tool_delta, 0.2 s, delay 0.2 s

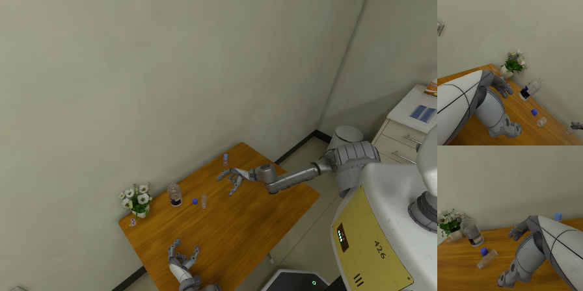R 31 918 699, -67 66 -36, -52 -6 85, 86, tips 10 0 134, 25 101 137, 6 103 135, -10 43 72. L -134 942 405, 26 24 93, 96 0 -27, 66, tips 12 -10 134, 26 -91 135, 7 -92 135, -11 -43 71. Camera 1017, 0 67 74, 100 0 0

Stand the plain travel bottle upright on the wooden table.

R510503519503476476471t503517500i501489499m500482500r500500500 L500500500500500500499t500500500i500500500m500500500r501500500
